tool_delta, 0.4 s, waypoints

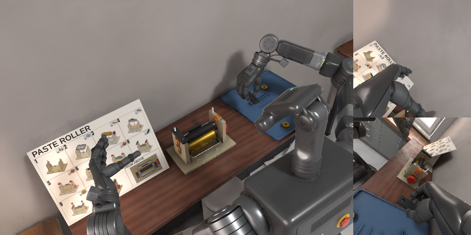R 208 865 992, 8 100 3, -87 8 -49, 20, tips 15 29 124, 21 64 126, 4 64 125, -12 63 122, -27 60 109. L -233 641 568, 52 -6 85, 86 3 -52, 96, tips 15 12 123, 21 -106 124, 4 -106 125, -13 -107 122, -28 -104 102. Base. Camera 1002, -8 69 72, 99 11 0

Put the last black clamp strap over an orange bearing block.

R513620452500500492485t500510497i500494498m500498499r500498500l500500500 L500500499500500500500 B500500500
